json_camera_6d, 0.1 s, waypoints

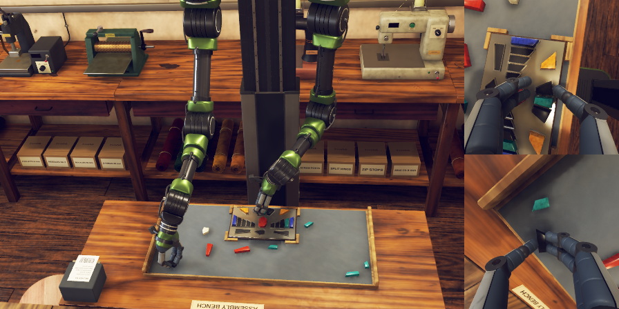R -212 376 1927, 6 79 60, 59 -52 62, 10, tips 0 -14 145, 12 14 146, -12 14 147. L 99 197 2090, -36 79 51, 5 -52 85, 34, tips 0 27 146, 12 -24 146, -12 -25 147. Base. Camera 2356, -7 -79 -61
{"right": {"position": [-0.212, 0.376, 1.927], "rotation": [-0.808, -0.315, 0.498, 0.586, -0.520, 0.622], "gripper": 0.010, "thumb": [0.000, -0.014, 0.145], "index": [0.012, 0.014, 0.146], "middle": [-0.012, 0.014, 0.147]}, "left": {"position": [0.099, 0.197, 2.090], "rotation": [-0.933, -0.330, -0.146, 0.052, -0.523, 0.851], "gripper": 0.034, "thumb": [0.000, 0.027, 0.146], "index": [0.012, -0.024, 0.146], "middle": [-0.012, -0.025, 0.147]}, "base": [0.000, 0.000, 0.000]}

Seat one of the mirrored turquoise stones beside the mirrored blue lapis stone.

{"right": {"position": [-0.181, 0.329, 1.922], "rotation": [-0.717, -0.385, 0.581, 0.695, -0.471, 0.544], "gripper": 0.000, "thumb": [0.000, -0.011, 0.144], "index": [0.012, 0.011, 0.146], "middle": [-0.012, 0.010, 0.146]}, "left": {"position": [0.153, 0.210, 2.028], "rotation": [-0.882, -0.241, -0.404, -0.255, -0.476, 0.842], "gripper": 0.053, "thumb": [0.000, 0.037, 0.146], "index": [0.012, -0.035, 0.147], "middle": [-0.012, -0.035, 0.147]}, "base": [-0.001, 0.001, 0.000]}
